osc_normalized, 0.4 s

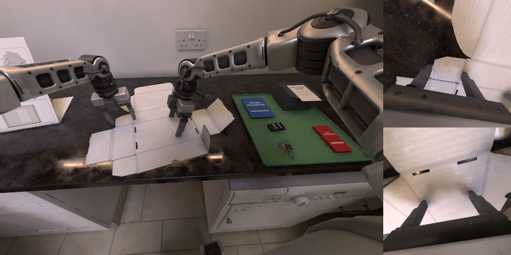R 507 -63 17, -1 32 -95, -100 -5 0, 100. L 590 130 14, 1 -5 -100, 5 -100 5, 70. Base. Head -15 46. Camera 114 -21 395, 67 -18 -72, -26 -96 0

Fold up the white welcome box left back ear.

[0.000, 0.000, 0.000, 0.000, 0.000, 0.000, -0.81, 0.001, -0.049, 0.154, -0.058, -0.002, -0.008, -0.27, 0.000, 0.000, 0.000, 0.000, 0.000]
